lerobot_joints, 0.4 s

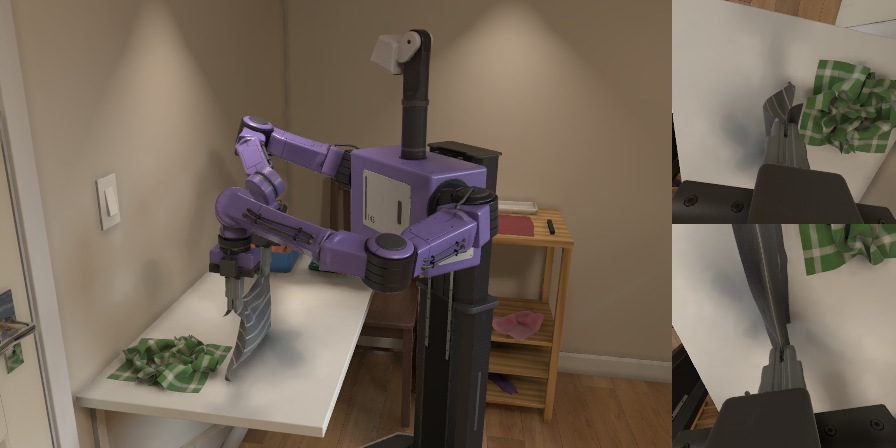R joints 115 38 70 119 -49 -95 56, 414 -101 967, 4 -4 -100, 75 -66 6, 2. L joints 83 22 104 84 39 121 -112, 543 44 968, 4 -4 -100, 75 -66 6, 2. Torso joints 728. Base. Camera 953 1180 1526, -48 -82 -31, -86 50 0
{"right_j1.pos": 115.3, "right_j2.pos": 38.3, "right_j3.pos": 70.2, "right_j4.pos": 119.1, "right_j5.pos": -48.6, "right_j6.pos": -94.9, "right_j7.pos": 56.4, "right_grip.pos": 2, "left_j1.pos": 83.0, "left_j2.pos": 21.6, "left_j3.pos": 104.4, "left_j4.pos": 84.3, "left_j5.pos": 39.4, "left_j6.pos": 121.2, "left_j7.pos": -112.4, "left_grip.pos": 2, "t1.pos": 727.6, "forward.pos": 0.0, "left.pos": 0.0, "turn_left.pos": 0.0}

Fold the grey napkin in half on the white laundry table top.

{"right_j1.pos": 115.4, "right_j2.pos": 33.9, "right_j3.pos": 68.7, "right_j4.pos": 122.6, "right_j5.pos": -52.7, "right_j6.pos": -91.9, "right_j7.pos": 62.8, "right_grip.pos": 3, "left_j1.pos": 78.5, "left_j2.pos": 28.6, "left_j3.pos": 106.0, "left_j4.pos": 94.9, "left_j5.pos": 38.5, "left_j6.pos": 118.0, "left_j7.pos": -107.9, "left_grip.pos": 3, "t1.pos": 727.7, "forward.pos": 0.1, "left.pos": 0.0, "turn_left.pos": 0.0}
